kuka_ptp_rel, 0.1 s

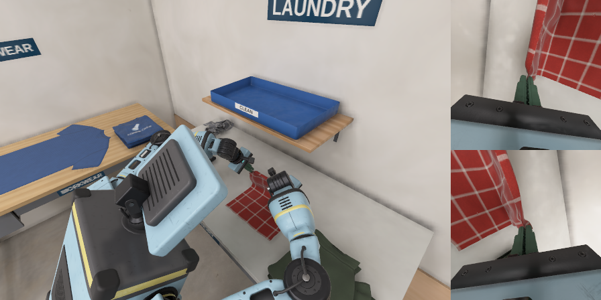R joints 137 28 -96 87 -105 68 -26, 681 -112 156, 58 12 -81, 82 -4 58, 2. L joints 135 31 -93 91 72 -72 -23, 668 126 152, 57 -8 -81, -82 -7 -57, 2. Torso joints 321. Base. Camera 124 -463 860, 46 66 -59, 80 -60 -6

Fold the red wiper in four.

R: PTP_REL {A1 0.60, A2 1.47, A3 -1.03, A4 3.99, A5 -0.79, A6 -0.02, A7 2.79}
R: GRIP(4.2)
L: PTP_REL {A1 -0.15, A2 1.27, A3 -0.17, A4 4.05, A5 -1.07, A6 -0.70, A7 2.83}
L: GRIP(0.0)
